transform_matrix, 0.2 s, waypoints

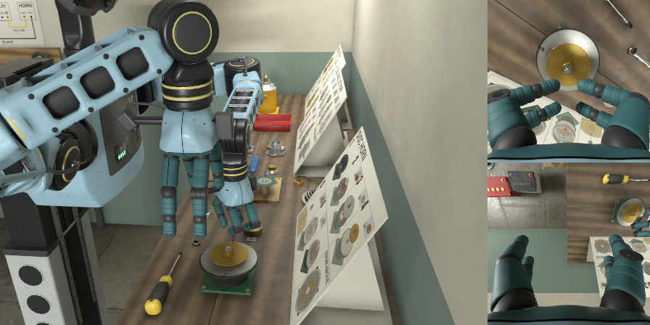R 359 -364 352, 0 0 -100, 0 100 0, 112, tips 19 -66 131, 19 66 131, -19 66 131, -19 -66 131. L 361 -65 111, 0 0 -100, -53 85 0, 19, tips 19 18 109, 19 -18 109, -19 -18 109, -19 18 109. Base. Camera 495 -879 644, -12 90 -41, 99 12 -3
right matrix: -1.000 0.001 -0.001 0.359 0.001 1.000 0.002 -0.364 0.001 0.002 -1.000 0.352; gripper: 0.112; thumb: 0.019 -0.066 0.131; index: 0.019 0.066 0.131; middle: -0.019 0.066 0.131; ring: -0.019 -0.066 0.131
left matrix: -0.849 -0.529 0.003 0.361 -0.529 0.849 0.002 -0.065 -0.004 0.000 -1.000 0.111; gripper: 0.019; thumb: 0.019 0.018 0.109; index: 0.019 -0.018 0.109; middle: -0.019 -0.018 0.109; ring: -0.019 0.018 0.109
base: 0.000 0.000 0.000

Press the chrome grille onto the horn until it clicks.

right matrix: -1.000 0.001 -0.001 0.359 0.001 1.000 0.001 -0.364 0.001 0.001 -1.000 0.351
left matrix: -0.849 -0.529 0.001 0.360 -0.529 0.849 0.005 -0.064 -0.003 0.003 -1.000 0.121; index: 0.019 -0.019 0.108
